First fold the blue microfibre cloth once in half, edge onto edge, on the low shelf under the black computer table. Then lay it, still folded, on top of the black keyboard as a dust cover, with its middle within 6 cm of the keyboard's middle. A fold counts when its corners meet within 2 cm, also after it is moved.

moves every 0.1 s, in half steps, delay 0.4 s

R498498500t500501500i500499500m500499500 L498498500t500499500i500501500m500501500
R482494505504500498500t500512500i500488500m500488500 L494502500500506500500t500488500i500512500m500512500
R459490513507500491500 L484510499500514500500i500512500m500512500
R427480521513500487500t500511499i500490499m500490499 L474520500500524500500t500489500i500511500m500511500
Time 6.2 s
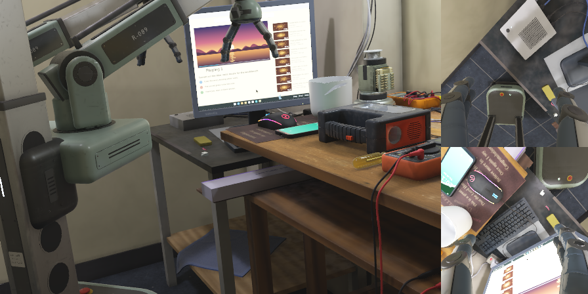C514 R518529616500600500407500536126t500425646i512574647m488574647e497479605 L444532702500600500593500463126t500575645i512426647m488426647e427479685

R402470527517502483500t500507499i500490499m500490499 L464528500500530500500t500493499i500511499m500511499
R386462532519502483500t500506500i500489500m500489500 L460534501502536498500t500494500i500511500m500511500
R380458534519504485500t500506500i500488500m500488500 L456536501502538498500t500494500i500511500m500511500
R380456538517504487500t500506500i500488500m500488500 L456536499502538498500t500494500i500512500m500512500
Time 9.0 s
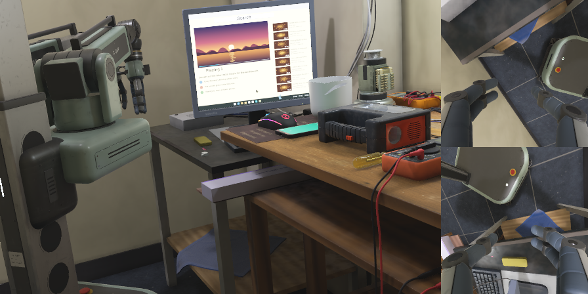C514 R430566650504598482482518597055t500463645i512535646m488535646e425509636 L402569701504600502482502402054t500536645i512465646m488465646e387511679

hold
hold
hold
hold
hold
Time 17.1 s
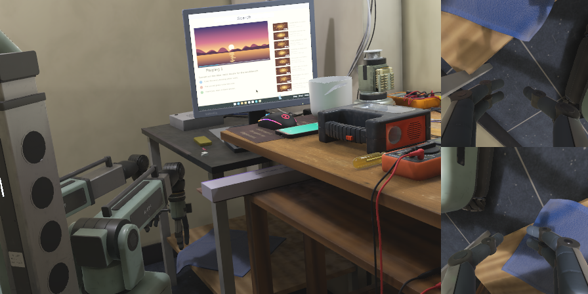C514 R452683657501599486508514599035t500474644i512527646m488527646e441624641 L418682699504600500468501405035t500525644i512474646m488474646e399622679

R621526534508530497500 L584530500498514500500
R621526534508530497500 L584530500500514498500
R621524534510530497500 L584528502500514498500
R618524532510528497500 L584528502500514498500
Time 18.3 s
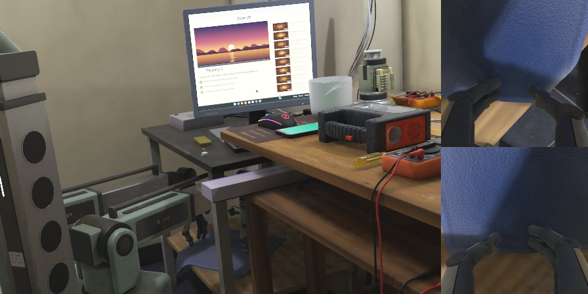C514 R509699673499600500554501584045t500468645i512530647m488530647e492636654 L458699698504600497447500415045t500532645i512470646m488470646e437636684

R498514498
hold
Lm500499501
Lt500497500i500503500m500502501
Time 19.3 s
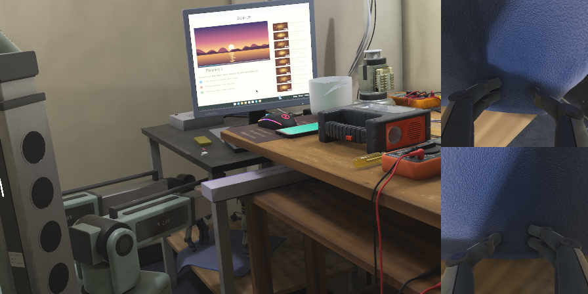C514 R510704674500600501554499584045t500468645i512530646m488530646e494641654 L459704698509600497449501414042t500530645i512471646m488470646e436642684

R578508525500494500500 L567504505497486484500t500501501
R574508525498494500500t500501500i500504501m500505501 L562504504497488486500
R566506522 L556502504497490488500m500497502
R545496515500496500500t500502501i500505501 L540492501495492490500
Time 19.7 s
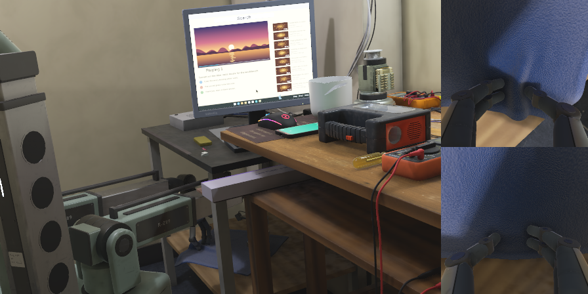C514 R515704675500600500551500586044t500468645i512528646m488528646e499641657 L464704699515599495455502411032t500525644i512476646m488476645e437642685

R524482504500496500500m500505502 L522478498495492492500
R503466490500494500500 L503464488494492494500
R488456477500494498500t500495500i500507500m500508501 L488454477
R480462471498488498500i500504499m500504499 L482464471498506500500t500503500i500497500m500497500
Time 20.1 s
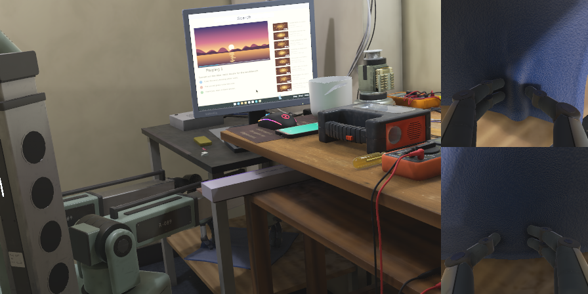C514 R528704680499600500548500588044t500468645i512529646m488529646e511641662 L475704699523597494462504408033t500526645i512476646m488477645e442643686

R474478472498480498500i500502500m500501499 L482480473502520504500t500507500i500493500m500493500
R472492472496472498500 L482492475507532508500t500510500i500490500m500491500
R468496472498468498500t500499499i500499500 L480496475509538509500i500491500
R468498470496466496500 L478498473509540509500
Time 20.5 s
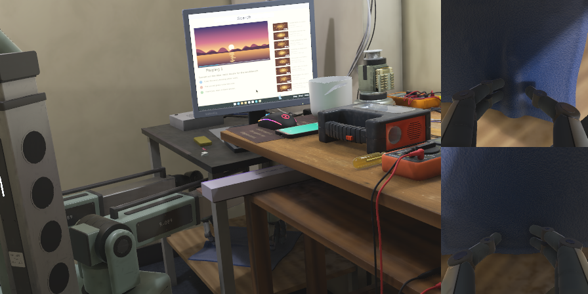C514 R530700679499600500546500589049t500469646i512534647m488535648e513638661 L477699698527596493466502406034t500526645i512476646m488474646e442639686

R468498468496464496500 L478498473509542509500m500498500
R470498466496464496500 L478498473511542509500i500499500
R472498466498464498500 L478498473511542511500
R474498466498464500500 L478498473511542511500
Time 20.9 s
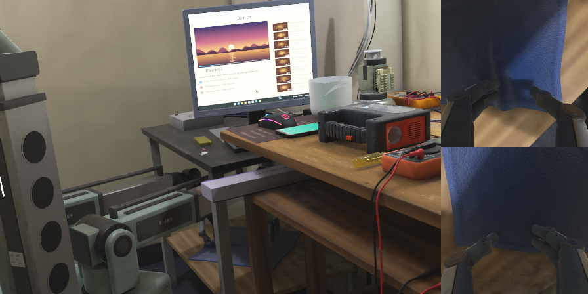C514 R526698674501600499533501594055t500464646i512536647m488536647e508635657 L474697693523597492452504412051t500535645i512467647m488467646e441637682

R477498463498464500500 L478500473509542511500
R483498459498464500500 L480500473509540509500
R489500453500466500500 L478500473509540509500
R498500446502466502500 L478500473509540509500
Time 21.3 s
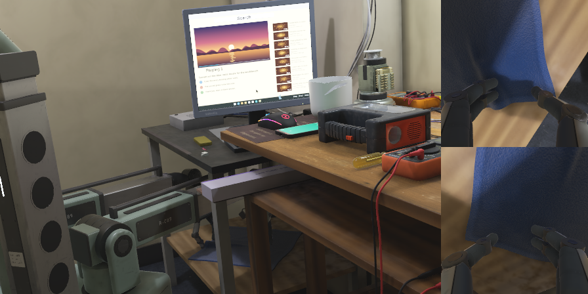C514 R520697668503600497512502599055t500464645i512535647m488536647e501635652 L470697689515599493432505427054t500536645i512465646m488465646e441636677

R508502441504466506500 L478502473509540509500
R518502443505470508500 L482502477509536507500
R524502448505476508500 L485504481507530508500
R520500465502484506500 L489502489504518504500
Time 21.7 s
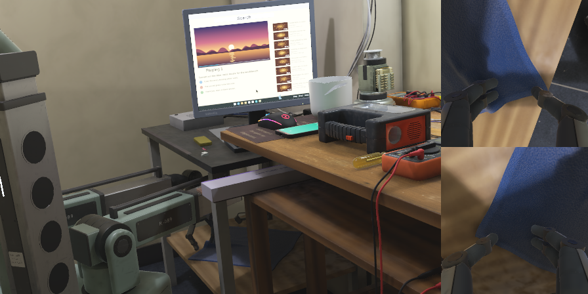C514 R517697661504600497491503600055t500464645i512535647m488536647e497635645 L466697684508600496416504446054t500536645i512465646m488465646e441635672

hold
hold
hold
hold
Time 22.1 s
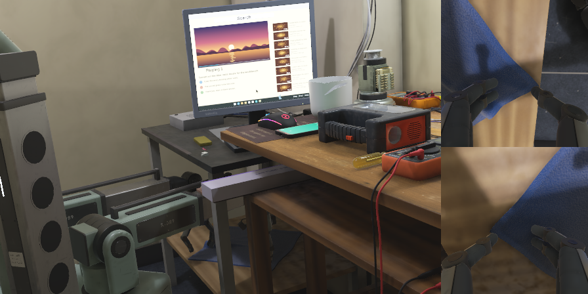C514 R519698652500600500473500596055t500464645i512535647m488536647e500636635 L463698680502600500406502466054t500536645i512465646m488465646e441636666

R490518501 L492516499
R482536501 L484534499
R482544501500498500500 L484544499
R490534503 L490536501
R496520502t500506499i500496499m500495499 L498522500t500495500i500504500m500504500
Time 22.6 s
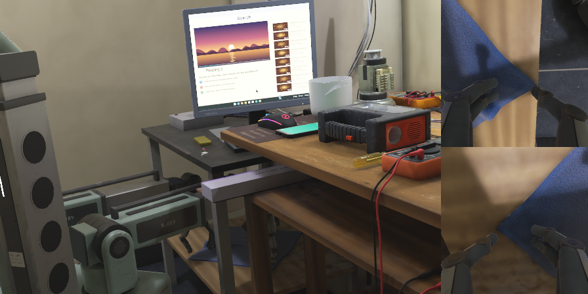C514 R521698649499600501469499595055t500464645i512535647m488536647e502636633 L462698680502600500405502469054t500536645i512465646m488465646e440636665

R496510504t500514497i500490498m500489498 L504510502t500496500i500505500m500505500
R496510506t500522495i500484497m500483497 L506508502
R497510508t500521495i500483497m500483497 L506508502t500496500i500505500m500505500
R498508506t500516496i500484497m500484497 L506510504i500505500m500505500
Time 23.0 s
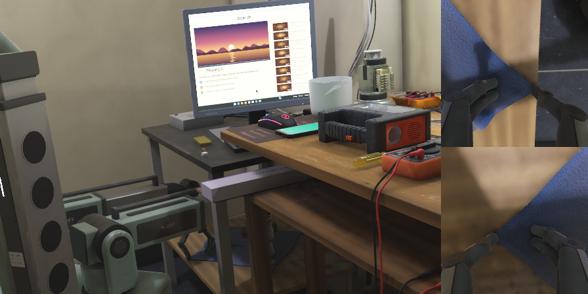C514 R518704650499600501469499595055t500464645i512535646m488536647e500641633 L460704679502600500405502469054t500536645i512464646m488465646e438641665

R498506506t500510498i500487498m500487498 L506510504
R498506504t500504500i500491499m500491499 L508510503t500496500i500504500m500504500
R500504504t500500502i500494500m500495500 L508510503t500490501i500504501m500504501
R500504504t500497503i500497501m500499502 L508510503i500504501m500504501
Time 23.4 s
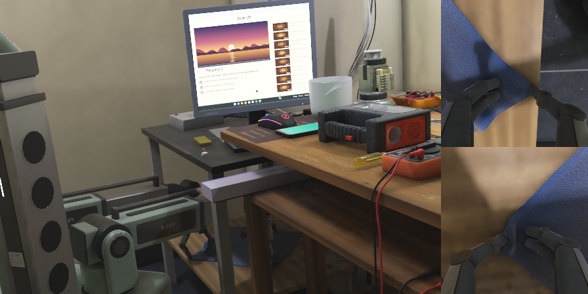C514 R518705651499600502468498595024t500483641i512523644m488523644e500642634 L460704680502600501405502469049t500534645i512468646m488468646e439641665

R500504506m500499501 L508510503t500489500i500504500m500504500
R498506506i500498501m500499502 L508510503t500502500i500505500m500505500
R499506508t500500501i500497501m500499501 L508512503i500505500
R499506508t500507498i500494499m500495499 L508510503m500504500
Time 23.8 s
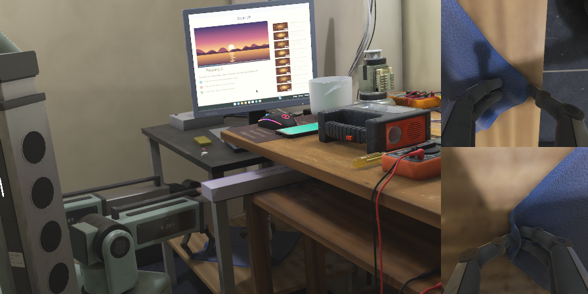C514 R517705652499600502468498595006t500491640i512515643m488514643e499642635 L462704680502600500405502469041t500531645i512472646m488473646e440641665

R499506508t500511496i500491498m500493498 L506510504i500509501m500504501
R499506508t500512495i500490497m500491497 L506510504i500504501m500503501
R499506508t500512494m500491497 L506510504i500504501m500508501
R499506508t500513494i500491497m500491497 L506512504i500499500m500504500
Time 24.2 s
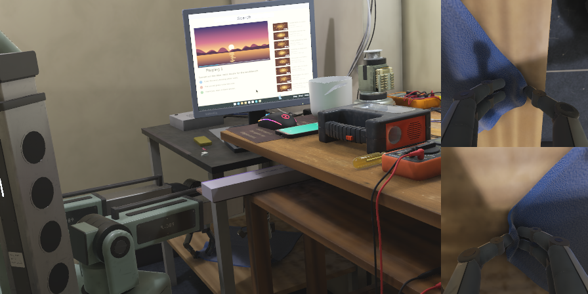C514 R517705653499600501468498595006t500489642i512512644m488511643e499642636 L463704680502600500405502469031t500527645i512478646m488478646e442641666

R499508508i500491497m500491497 L506512504i500499500m500504500
R497508510 L506512504m500505500
L508512503t500499500
R499508508m500491497 Lt500499500m500504501
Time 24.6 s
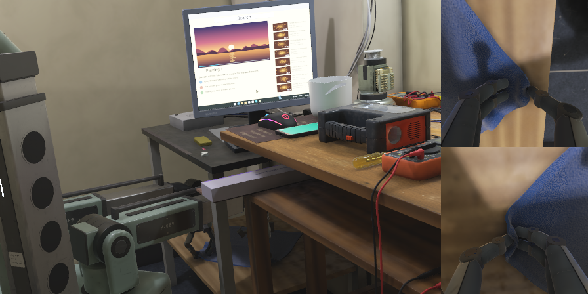C514 R516705654499600501468499595001t500491642i512509643m488509643e499642637 L464704681502600500405502469030t500530645i512483647m488484646e443641666

Lm500504501
R498508504 Lt500499500m500504501
Lm500505500
Rm500491497 Lt500492498i500504499m500505498
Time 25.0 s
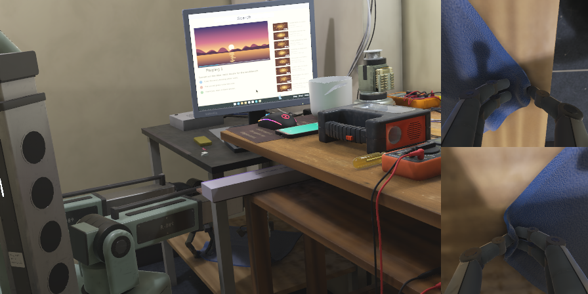C514 R516705656499600501468499595001t500491642i512508643m488509643e499642638 L466704681501600500405501469028t500531645i512484646m488489646e444641667

Lt500483496i500510497m500510495
Ri500491497 Lt500477493i500515495m500514493
Lt500482494i500513495m500513494
Lt500488496i500510497m500512496
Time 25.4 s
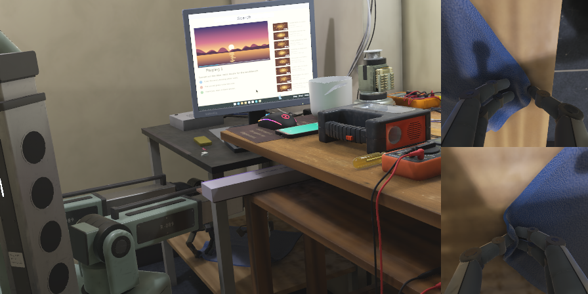C514 R516705656499600501468499595001t500491642i512508644m488509643e499642638 L466704682501600501405502469026t500532645i512484646m488493646e445641667

Rt500514494m500490497 Lt500490497i500507498
Lt500489497m500512496
R500506502 L498504500t500488496i500507498m500513495
R500504502i500490496m500490496 L498502500
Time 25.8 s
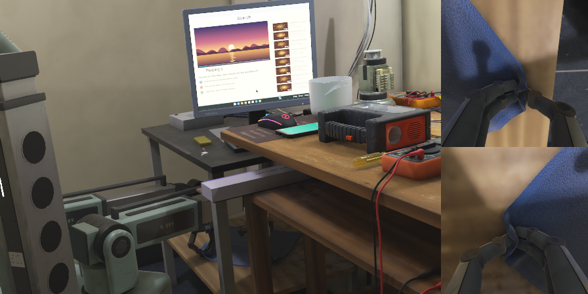C514 R516705656499600501468499595001t500490642i512508644m488509644e498642638 L466705682502600501405502469001t500516641i512497642m488499643e445642667

R500502502t500515493 L498500500t500487495i500508497m500514494
R500500500 L498500500
L498500500t500486494i500508496m500515493
R500500500m500489496 L498498500
R500498500
R500496502i500489496 L498496500i500508496
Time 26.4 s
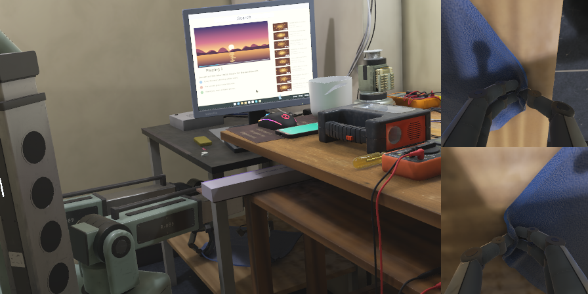C514 R516705656499600501468499595001t500491643i512508644m488509644e498641639 L466704682502600501405502469000t500516643i512498643m488500645e445642667

R500492500 L500492500
R500488500 L500486500
R500480500t500516492i500489495m500488495 L500480500t500485494i500508496
R500476500 L500476500
R500480500 L500482498
Ri500488495 Li500509496m500515492
